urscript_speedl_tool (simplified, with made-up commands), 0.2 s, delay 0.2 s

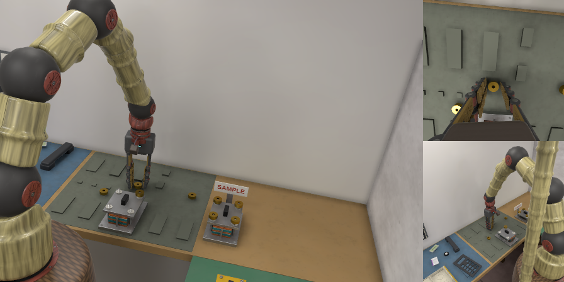R -146 856 1280, 0 100 0, 100 0 -5, 35. Base. Camera 883, 6 47 88, 99 -12 0

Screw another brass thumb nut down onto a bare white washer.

speedl(in_tool([0.000, 0.000, 0.000, 0.00, 0.00, 0.00]), a=5)
rq_move(187)
set_base([0.000, 0.000, 0.00])
